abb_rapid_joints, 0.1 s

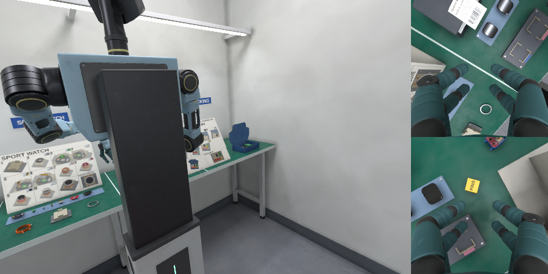R joints 8 12 -20 90 -5 -80 137, 500 -241 77, 33 -23 -92, -46 -88 6, 39, tips 19 -28 131, 19 27 131, -19 28 131, -19 -28 131. L joints 60 8 -71 60 60 -75 80, 557 6 167, 9 -16 -98, -84 -54 1, 32, tips 19 24 131, 19 -24 131, -19 -24 131, -19 24 131. Torso joints 863. Base. Camera -619 169 506, 80 -56 -23, -59 -80 -8
T_ROB_R: MoveAbsJ [8.3,12.1,-19.7,89.9,-5.2,-80.0,137.3], vmax, fine, tool0;
T_ROB_R: g_MoveTo 38.6;
T_ROB_R: Set_thumb [18.6,-27.7,131.1];
T_ROB_R: Set_index [18.6,27.1,131.0];
T_ROB_R: Set_middle [-18.6,27.6,131.3];
T_ROB_R: Set_ring [-18.6,-27.5,130.9];
T_ROB_L: MoveAbsJ [59.7,8.3,-71.2,60.0,59.6,-75.5,80.4], vmax, fine, tool0;
T_ROB_L: g_MoveTo 31.6;
T_ROB_L: Set_thumb [18.5,23.9,130.7];
T_ROB_L: Set_index [18.6,-23.8,130.8];
T_ROB_L: Set_middle [-18.6,-23.8,130.9];
T_ROB_L: Set_ring [-18.6,23.9,130.7];
Set_torso [862.8];
Set_base [0.0,0.0,0.0];

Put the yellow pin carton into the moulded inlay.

T_ROB_R: MoveAbsJ [24.1,7.2,-14.3,68.4,-3.2,-78.6,140.9], vmax, fine, tool0;
T_ROB_R: g_MoveTo 38.9;
T_ROB_R: Set_thumb [18.6,-27.8,131.1];
T_ROB_R: Set_index [18.6,27.3,131.1];
T_ROB_R: Set_middle [-18.6,27.8,131.3];
T_ROB_R: Set_ring [-18.6,-27.8,131.0];
T_ROB_L: MoveAbsJ [59.1,8.0,-71.6,59.3,58.7,-74.1,80.2], vmax, fine, tool0;
T_ROB_L: g_MoveTo 31.7;
T_ROB_L: Set_thumb [18.5,23.4,130.6];
T_ROB_L: Set_index [18.6,-23.1,130.7];
T_ROB_L: Set_middle [-18.6,-23.0,130.8];
T_ROB_L: Set_ring [-18.6,24.5,131.1];
Set_base [-0.1,0.2,0.0];
